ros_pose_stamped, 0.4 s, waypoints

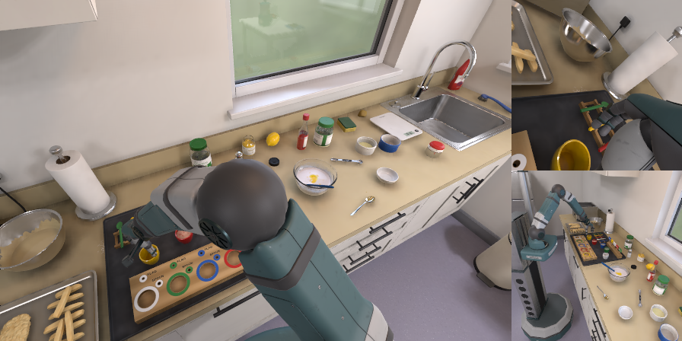R 389 494 87, 0 0 -100, 58 82 0, 69, tips 15 5 125, 24 88 125, 6 88 125. Base. Head -2 44. Camera 22 171 752, 71 -2 -70, -3 -100 0
pose: {position: {x: 0.3891, y: 0.4940, z: 0.0871}, orientation: {x: -0.302, y: -0.953, z: 0.002, w: 0.000}}
gripper: {position: 0.0685}
thumb: {thumb_x: 0.0147, thumb_y: 0.0048, thumb_z: 0.1247}
index: {index_x: 0.0237, index_y: 0.0882, index_z: 0.1254}
middle: {middle_x: 0.0063, middle_y: 0.0884, middle_z: 0.1252}
base: {forward: 0.0000, left: 0.0000, turn_left: 0.000}
head: {pan: -0.028, tilt: 0.776}

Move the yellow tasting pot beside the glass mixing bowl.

pose: {position: {x: 0.3880, y: 0.4946, z: 0.0412}, orientation: {x: -0.303, y: -0.953, z: 0.002, w: -0.001}}
gripper: {position: 0.0679}
thumb: {thumb_x: 0.0148, thumb_y: 0.0049, thumb_z: 0.1247}
index: {index_x: 0.0236, index_y: 0.0879, index_z: 0.1252}
middle: {middle_x: 0.0062, middle_y: 0.0879, middle_z: 0.1251}
